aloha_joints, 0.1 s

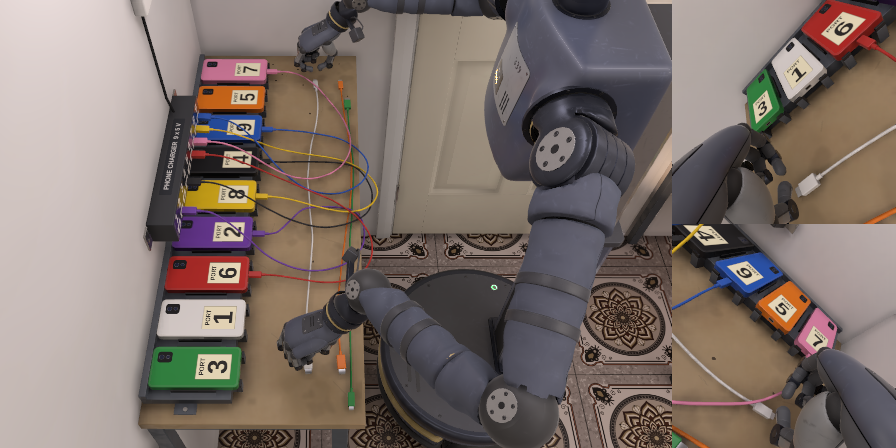R joints -13 44 10 100 51 -55 -10, 449 -444 45, 0 0 -100, 99 14 0, 2, tips 17 35 106, 18 59 108, 7 43 74, -10 40 66, -21 39 60. L joints 36 64 -75 117 13 -64 74, 446 306 45, -1 15 -99, -100 -7 0, 1, tips 18 -35 106, 18 -59 108, 6 -43 74, -9 -41 66, -21 -39 59. Torso joints 821. Base. Camera 392 792 1144, 0 -58 -82, -100 -1 0
[0.625, 1.123, -1.304, 2.045, 0.223, -1.110, 1.283, 0.01, 0.018, -0.035, 0.106, 0.018, -0.059, 0.108, 0.006, -0.043, 0.074, -0.009, -0.041, 0.066, -0.021, -0.039, 0.059, -0.224, 0.771, 0.174, 1.745, 0.885, -0.955, -0.170, 0.02, 0.017, 0.035, 0.106, 0.018, 0.059, 0.108, 0.007, 0.043, 0.074, -0.010, 0.040, 0.066, -0.021, 0.039, 0.060, 0.821, 0.000, 0.000, 0.000]

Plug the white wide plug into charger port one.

[0.625, 1.123, -1.304, 2.045, 0.224, -1.111, 1.282, 0.01, 0.017, -0.035, 0.106, 0.018, -0.059, 0.107, 0.006, -0.043, 0.074, -0.010, -0.041, 0.065, -0.021, -0.039, 0.059, -0.223, 0.770, 0.173, 1.744, 0.881, -0.953, -0.169, 0.01, 0.017, 0.035, 0.107, 0.018, 0.059, 0.108, 0.006, 0.043, 0.074, -0.010, 0.040, 0.066, -0.021, 0.039, 0.060, 0.821, 0.000, 0.000, 0.000]
